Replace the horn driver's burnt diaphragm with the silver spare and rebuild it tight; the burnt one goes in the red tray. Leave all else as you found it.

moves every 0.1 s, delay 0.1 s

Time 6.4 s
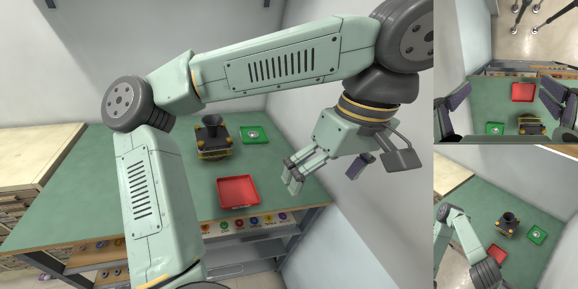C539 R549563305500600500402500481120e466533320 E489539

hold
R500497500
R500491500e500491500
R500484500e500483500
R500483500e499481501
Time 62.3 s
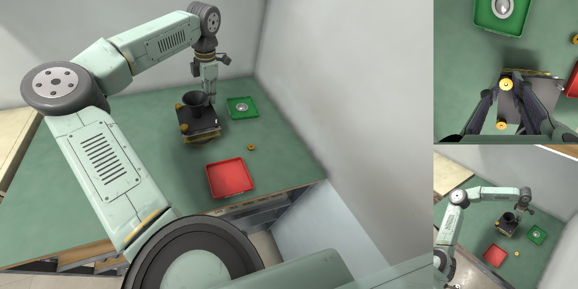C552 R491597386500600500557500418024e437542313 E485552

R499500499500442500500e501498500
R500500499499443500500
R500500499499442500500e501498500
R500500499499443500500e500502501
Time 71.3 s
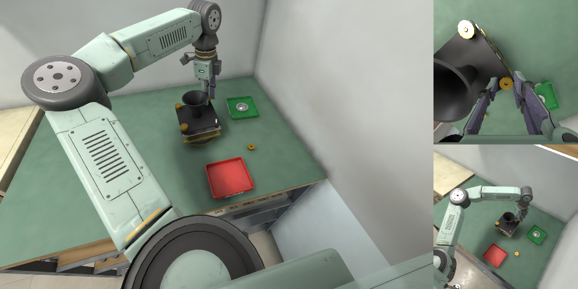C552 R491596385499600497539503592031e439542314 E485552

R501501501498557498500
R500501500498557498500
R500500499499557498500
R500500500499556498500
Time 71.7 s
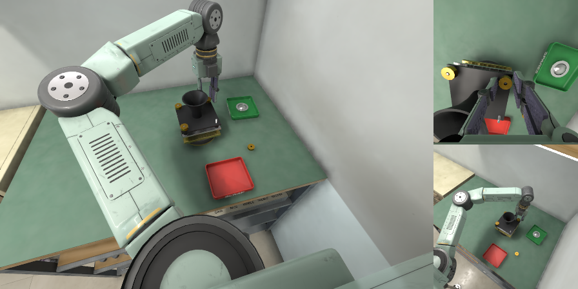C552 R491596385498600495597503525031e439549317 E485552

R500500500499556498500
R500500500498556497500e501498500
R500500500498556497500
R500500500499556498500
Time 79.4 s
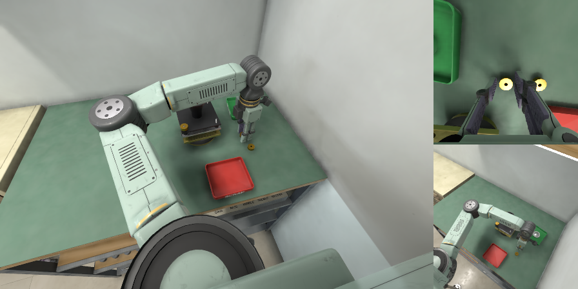C552 R525621363500600500540500408038e444568325 E485552

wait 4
R500501500
hold
hold
hold
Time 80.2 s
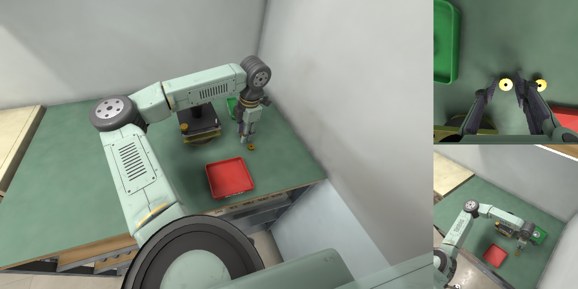C552 R525621363500600500540500408038e444568325 E485552

R500491500
R500480500500502500495
R500463500500512500500
R499452501500522500500e503470498
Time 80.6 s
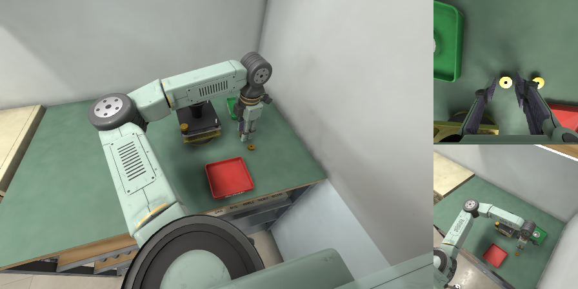C552 R525616363500600500538500407037e444564325 E485552

R495446502500530500500e500460493
R489447502500533500500e498456488
R480451504500534500500e494467486
R471454507500534500500e490478485
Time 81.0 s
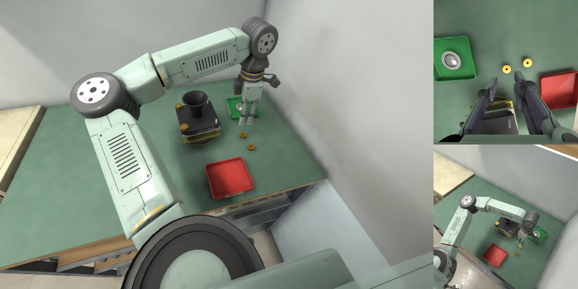C552 R522594364500600500496500400033e443548320 E485552

R462462509499534500500e486480481
R457468510500534500500e484485481
R453471511500535500500e484491482
R452472511500535500500e486489481
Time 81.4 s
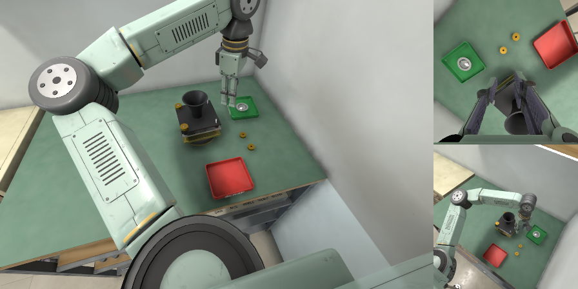C552 R509580367500600500455500411033e439543315 E485552

R453474511500534501500e489490484
R454473510500534501500e491493487
R452473511500535501500e493488485
R453476511500534501500e495489487
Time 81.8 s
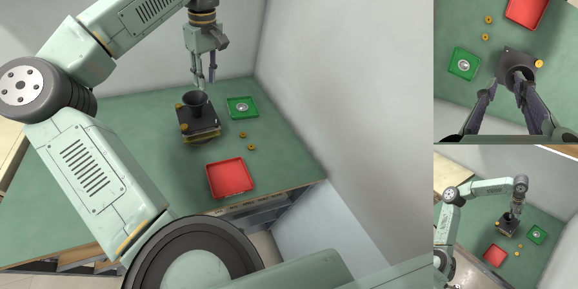C552 R487567372501600500415500448033e433538306 E485552

R452486511500534501500e493497490
R455502510500534500500e490500489
R466523508500533500500e487509490
R483535504501529500500e486518494
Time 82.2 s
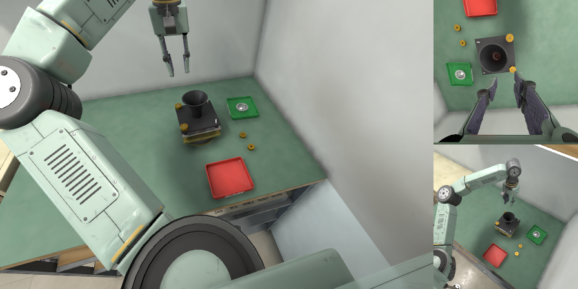C552 R467564376501600499400501494033e429538302 E485552

R495534502501518501500
R499523501
R500513500500501500500
R500508500
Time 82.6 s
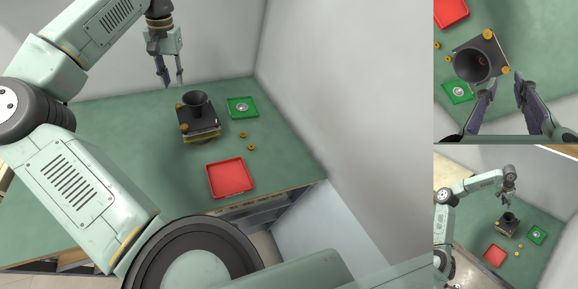C552 R465576377500600500401500515033e425544301 E485552

R500504500
hold
hold
R501515500499499497500
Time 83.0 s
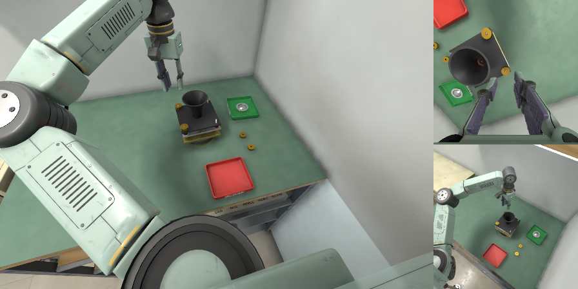C552 R465577377500600500401500515033e425545301 E485552

R501530500497498495500e494513498
R500536501497498495500e494509496
R499530500498498497500e495506496
R500524499500498500500e495507496
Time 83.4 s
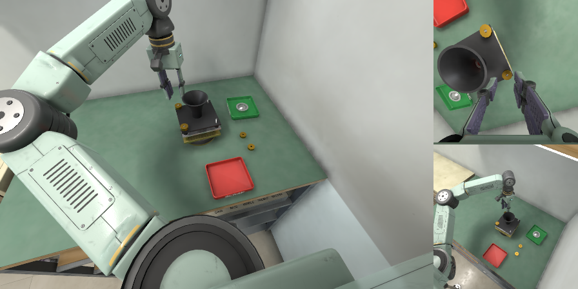C552 R465588377506600497401506513033e423549300 E485552

R500521500502498503500
R500516500503499504500
R501510500502500504482
R500506500501500503500
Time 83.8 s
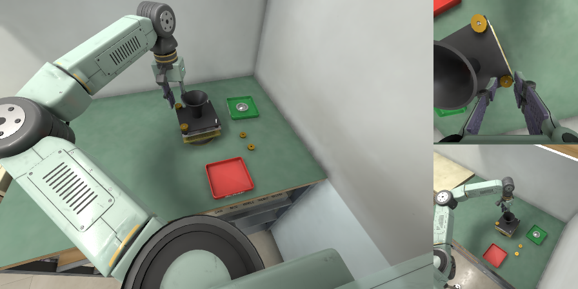C552 R465596377502600499401502511033e422551299 E485552

R500504500
hold
hold
R500501500500500500500
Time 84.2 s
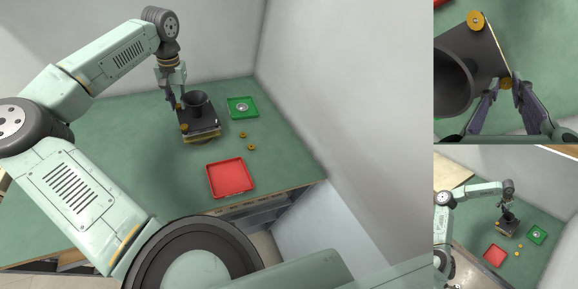C552 R465597377500600500401500511024e422550299 E485552

hold
hold
R501501500500477500500
R501501500500455500500
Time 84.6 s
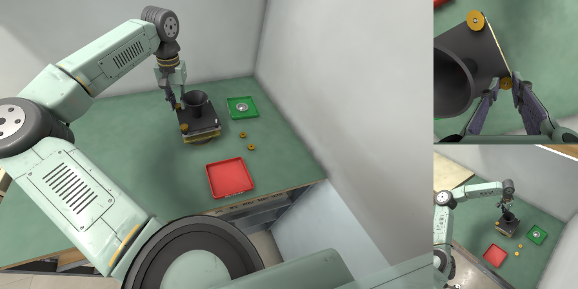C552 R465597377500600500400500508024e422550299 E485552

R501501500500444500500
R501501500500442500500
R501501500500443500500
R501501500500443500500
